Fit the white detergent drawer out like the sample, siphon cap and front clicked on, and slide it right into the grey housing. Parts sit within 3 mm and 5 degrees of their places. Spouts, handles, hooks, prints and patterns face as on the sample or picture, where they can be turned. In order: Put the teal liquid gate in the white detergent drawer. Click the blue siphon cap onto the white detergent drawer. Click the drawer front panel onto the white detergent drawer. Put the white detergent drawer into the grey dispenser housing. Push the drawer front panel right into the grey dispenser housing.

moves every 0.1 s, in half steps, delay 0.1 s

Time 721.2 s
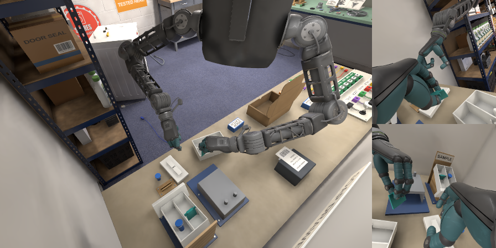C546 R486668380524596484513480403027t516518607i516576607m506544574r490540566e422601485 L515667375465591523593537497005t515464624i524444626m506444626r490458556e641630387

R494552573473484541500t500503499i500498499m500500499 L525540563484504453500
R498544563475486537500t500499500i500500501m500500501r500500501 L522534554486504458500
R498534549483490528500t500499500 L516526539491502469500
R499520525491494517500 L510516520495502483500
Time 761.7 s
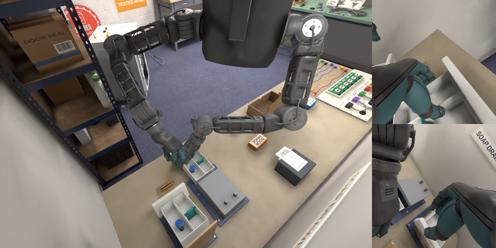C546 R483650345501595470587485453040t515520625i524574626m506574625r490540566e421581445 L491687368501600501580498560051t515486624i524420625m506420625r490457556e602634385

L517500478
L515498479
L510498485
L507498489
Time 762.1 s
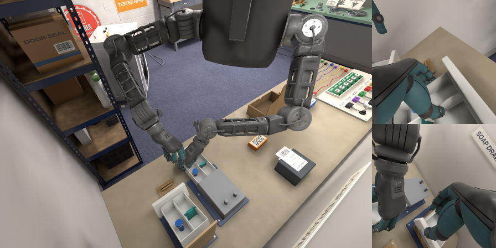C546 R483650345501595470587485453040t515520625i524574626m506574625r490540566e421581445 L494687364501600501580499560051t515486624i524420625m506420625r490457556e605634383

hold
hold
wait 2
L505498490
L515498479
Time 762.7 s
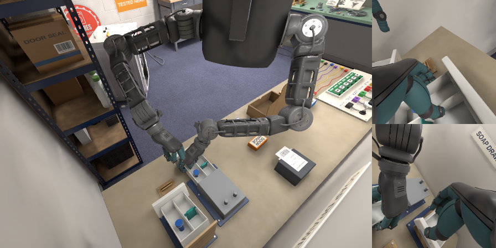C546 R483650345501595470587485453040t515520625i524574626m506574625r490540566e421581445 L494687364501600501580499560051t515486624i524420625m506420625r490457556e606633383

L527498463
L534500454
L536500452e529486479
L531500457t501478496i499512499m500509498e525486480
